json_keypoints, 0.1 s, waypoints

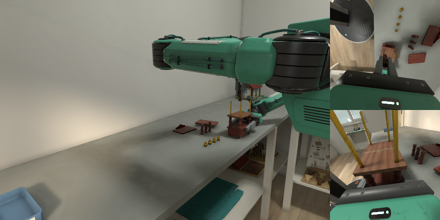R 467 -73 44, -16 95 -26, 98 17 1, 72. L 438 -32 211, 0 0 -100, 99 17 0, 13. Base. Camera -189 743 371, 83 -50 -23, -52 -85 -3
{"right": {"points": [486.4, -187.8, 74.6, 421.4, -81.4, 43.4, 511.9, -65.6, 44.2]}, "left": {"points": [438.1, -32.4, 331.4, 454.6, -29.0, 211.4, 422.0, -34.6, 211.4]}, "base": [0.0, 0.0, 0.000]}

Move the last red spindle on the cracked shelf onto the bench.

{"right": {"points": [487.0, -187.5, 72.5, 426.9, -80.6, 40.4, 507.3, -66.3, 41.6]}, "left": {"points": [467.9, -3.3, 341.4, 477.6, -1.1, 221.4, 457.8, -4.7, 221.4]}, "base": [0.1, 0.3, 0.000]}
